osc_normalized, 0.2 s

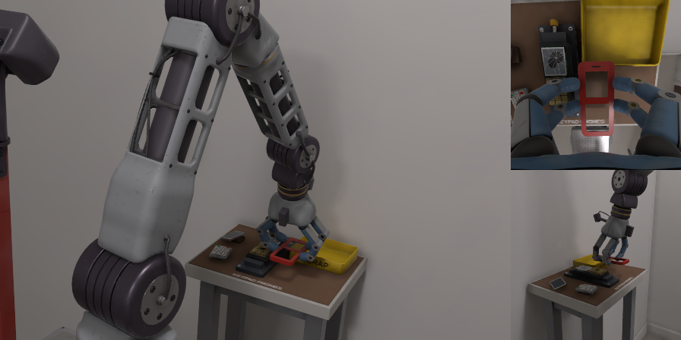R 779 -66 47, 27 2 -96, 2 -100 -1, 42, tips 18 -28 132, 18 30 131, -18 31 132, -18 -29 131. Camera -424 -529 678, 85 40 -34, 45 -89 8

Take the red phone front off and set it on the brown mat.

[-0.058, -0.124, -0.100, 0.009, 0.022, -0.013, 0.57, 0.000, -0.006, 0.001, 0.000, 0.006, 0.000, 0.000, 0.000, 0.000, 0.000, -0.006, 0.001]
